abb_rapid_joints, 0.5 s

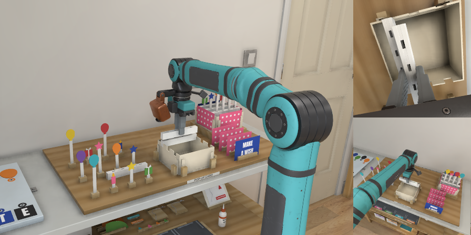R joints 30 -4 100 0 83 -96, 544 -275 136, 1 1 -100, -92 40 0, 15. Base. Camera -136 785 654, 51 -78 -35, -83 -56 4
MoveAbsJ [29.8,-4.0,100.2,0.5,83.5,-96.4], vmax, fine, tool0;
g_MoveTo 15.0;
Set_base [0.0,0.0,0.0];

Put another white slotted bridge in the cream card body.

MoveAbsJ [31.4,-5.9,104.4,0.2,81.5,-98.0], vmax, fine, tool0;
g_MoveTo 12.2;
Set_base [0.1,0.1,0.0];
